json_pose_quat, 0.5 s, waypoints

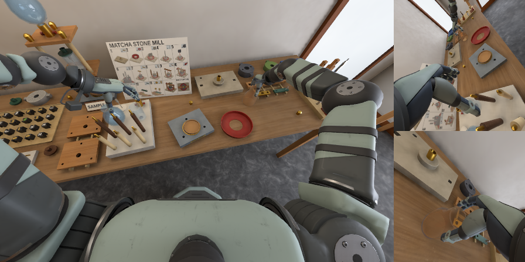R 689 -322 101, 0 0 -100, 100 -2 0, 70, tips 13 -2 105, 20 81 106, 5 80 105, -8 34 56. L 440 262 261, 0 -1 -100, -63 78 0, 81, tips 13 10 103, 18 -89 104, 3 -89 105, -11 -90 102. Base. Head 0 60. Camera 121 0 625, 49 0 -87, 0 -100 0
{"right": {"position": [0.689, -0.322, 0.101], "rotation": [0.002, -0.715, -0.700, -0.001], "gripper": 0.070, "thumb": [0.013, -0.002, 0.105], "index": [0.020, 0.081, 0.106], "middle": [0.005, 0.080, 0.105], "ring": [-0.008, 0.034, 0.056]}, "left": {"position": [0.440, 0.262, 0.261], "rotation": [0.002, 0.332, -0.943, 0.002], "gripper": 0.081, "thumb": [0.013, 0.010, 0.103], "index": [0.018, -0.089, 0.104], "middle": [0.003, -0.089, 0.105], "ring": [-0.011, -0.090, 0.102]}, "base": [0.000, 0.000, 0.000], "head": [0.001, 1.050]}

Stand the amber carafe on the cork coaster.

{"right": {"position": [0.688, -0.323, 0.101], "gripper": 0.058, "thumb": [0.013, 0.004, 0.105], "index": [0.020, 0.075, 0.106], "middle": [0.005, 0.073, 0.105], "ring": [-0.008, 0.034, 0.055]}, "left": {"rotation": [0.002, 0.332, -0.943, 0.003]}, "head": [0.003, 1.048]}
